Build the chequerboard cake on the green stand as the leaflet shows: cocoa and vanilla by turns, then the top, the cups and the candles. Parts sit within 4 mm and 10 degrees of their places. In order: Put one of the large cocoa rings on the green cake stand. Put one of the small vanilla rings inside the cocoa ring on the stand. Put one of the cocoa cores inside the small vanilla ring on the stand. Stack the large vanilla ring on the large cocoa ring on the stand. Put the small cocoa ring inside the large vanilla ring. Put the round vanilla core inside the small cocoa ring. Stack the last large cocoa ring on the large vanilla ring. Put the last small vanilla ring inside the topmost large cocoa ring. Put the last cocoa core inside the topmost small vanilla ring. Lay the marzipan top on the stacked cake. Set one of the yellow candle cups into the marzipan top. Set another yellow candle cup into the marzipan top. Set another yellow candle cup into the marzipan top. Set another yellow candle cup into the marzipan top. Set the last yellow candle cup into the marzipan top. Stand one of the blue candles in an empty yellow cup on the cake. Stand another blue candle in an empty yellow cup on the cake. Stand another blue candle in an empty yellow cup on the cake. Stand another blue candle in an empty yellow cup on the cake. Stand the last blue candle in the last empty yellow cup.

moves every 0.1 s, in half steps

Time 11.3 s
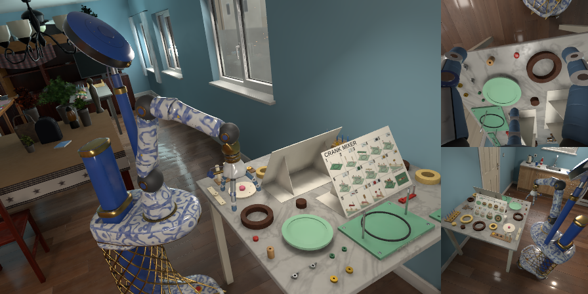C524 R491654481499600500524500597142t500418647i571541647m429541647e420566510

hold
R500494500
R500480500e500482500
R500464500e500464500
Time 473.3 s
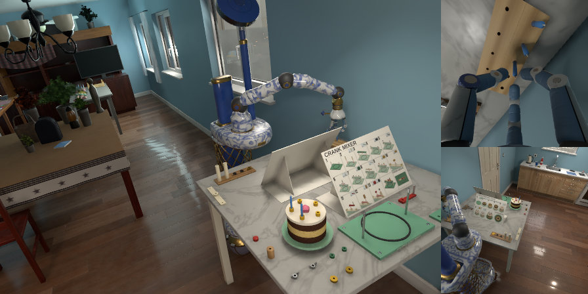C524 R655697683500600500590500543023t500481647i517510646m483510647e580602680

R498550502
R498536500
R500518498
hold
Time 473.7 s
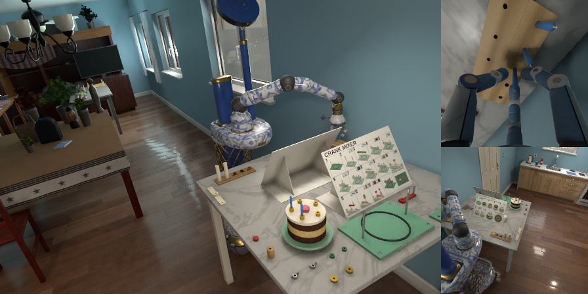C524 R655704683500600500590500543023t500481647i517510646m483510647e581606680

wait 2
Rt500505500i496498500m505497500
hold
Rt500505500i496498500m505497500
Rt500505500i496498500m506497499
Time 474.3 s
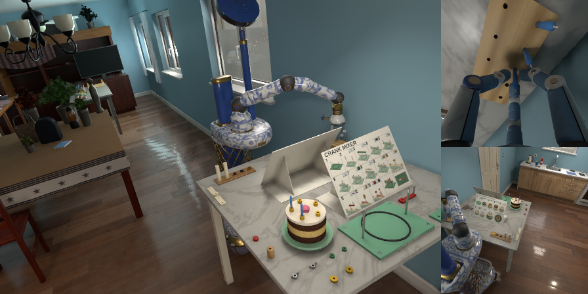C524 R655704683500600500590500543014t500485647i513508647m487507647e581606680

Rt500505500i496498500m505497500
Rt500505500i496497500m505497500
Rt500505500i496497500m505497500
Rt500502499i498499499m503498498
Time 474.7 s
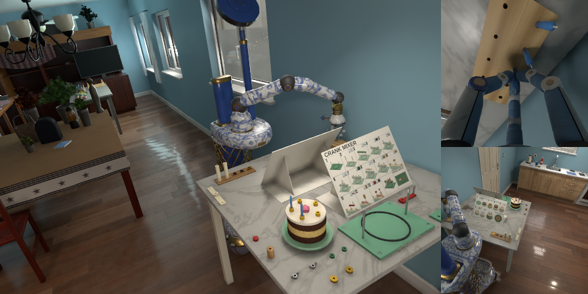C524 R655703683500600500590500543005t500490647i511506647m492505648e581606680

Rt500505497i494497496m506496496
Rt500508495i489494493m510494493
R500490500t500509495i488493493m511494493
R498472500
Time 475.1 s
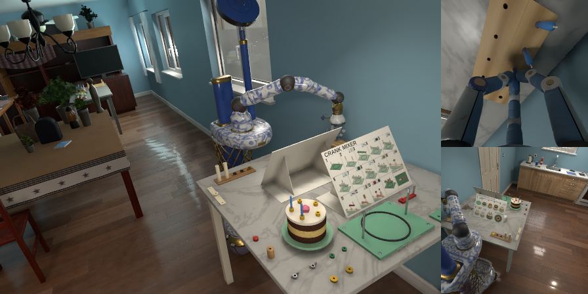C524 R655703683500600500590500543003t500491646i510506646m493504647e581605680

R488450497500502500500
R472434492500506500500e467446486
R449434483500508500500
R424446470500508500500
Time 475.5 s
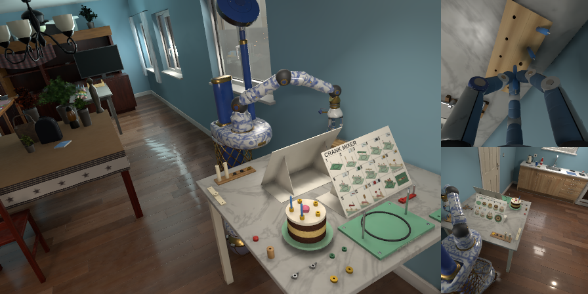C524 R649691681501600500592500540003t500491646i510506646m493504646e574594678

R408460465500508502500
R400470461500510502500
R398478461500510502500
R396484460500510502500
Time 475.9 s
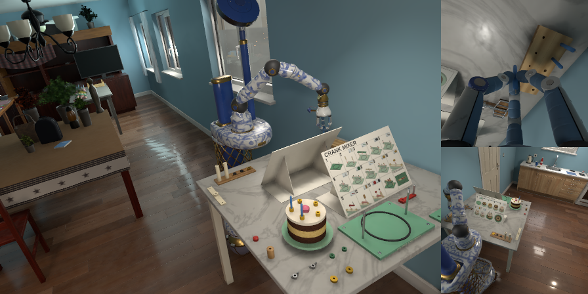C524 R628684672501600499594499533003t500491646i510506646m493504646e558577674

R398488461502510502500
R396488462502508502500
R394488462500508502500
R394488464500510502500
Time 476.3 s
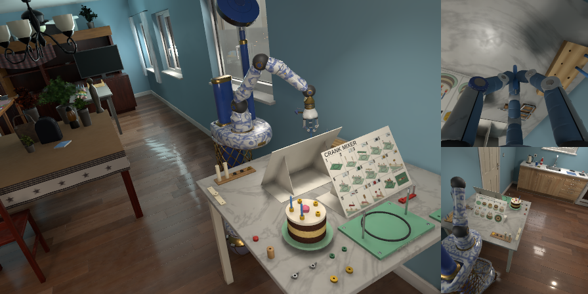C524 R606681664501600500596499527003t500491646i510506646m493504646e543567674

R396488465500510502500
R394488466500508502500
R394490468500508502500
R394490470500510502500
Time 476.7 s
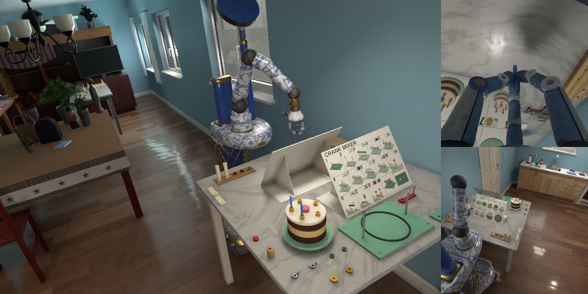C524 R583678656501600499598499520003t500491646i510506646m493504646e528559678

R394488470500510504500
R396488469502508502500
R396488471502508502500
R392488474500510502500
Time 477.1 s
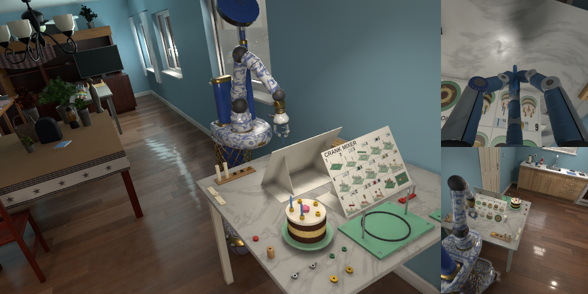C524 R561676649501600500599499513003t500491646i510506646m493504646e517555686

R392488474498510502500
R393488476500510502500
R393488476500508502500
R393488476500508502500
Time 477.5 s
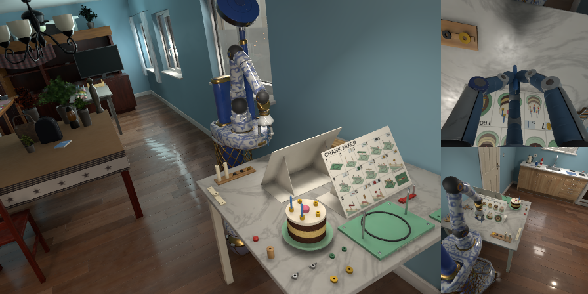C524 R538673643501600500600499506003t500491646i510506646m493504646e511552694

R391488478500510502500
R391488480500510504500
R389488480500508504500i489493493m511496494
R389488482500508502500
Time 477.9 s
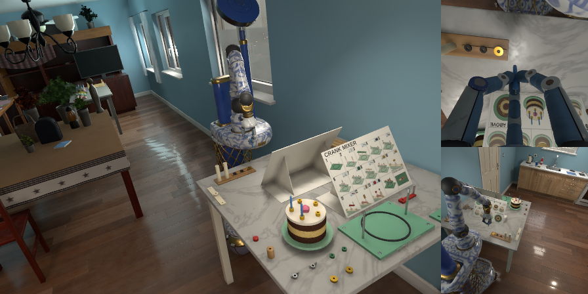C524 R514671639501600500600499500003t500491646i510506646m493504646e508552697

R391488482498510502500
R389488484498510504500
R389488484500510504500
R389488484500510502500
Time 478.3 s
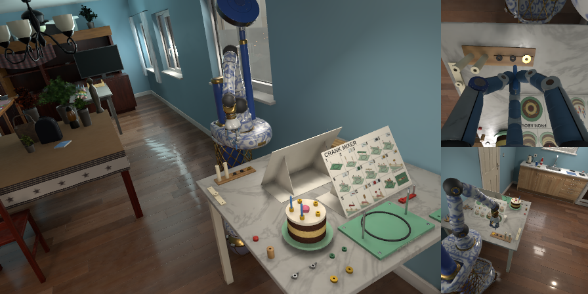C524 R491668635501600500600499492003t500491646i510506646m493504646e504552695

R393488484500508502500
R399490485500508504500
R413492489500508504500
R435494491500506502500
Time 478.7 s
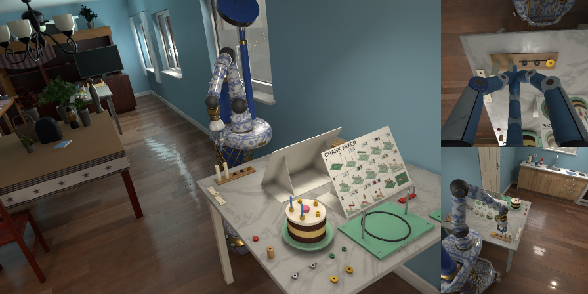C524 R470666632501600500599499486003t500491646i510506646m493505646e499554689

R462496494
R484498497
hold
hold
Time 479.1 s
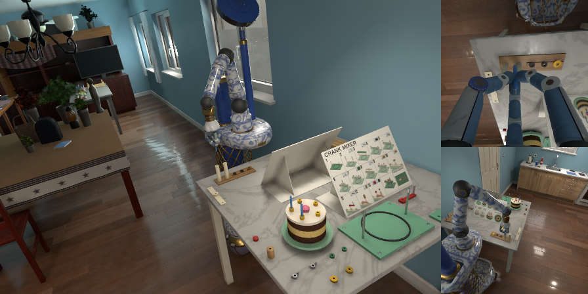C524 R465666631501600500599499485003t500491646i510506646m493505646e497554687

hold
hold
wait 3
B500499500
B499495500
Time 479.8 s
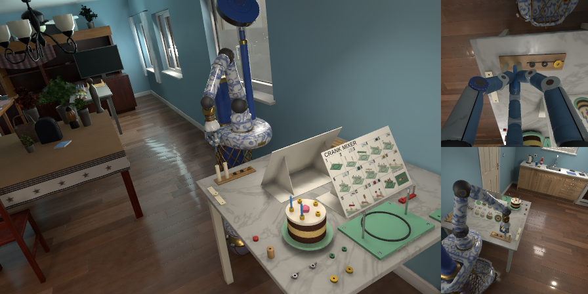C524 R464666631500600500599500485003t500491646i510506646m493505646e497554687

B499489500
B498484500
B497478500
R500500500 B496473500
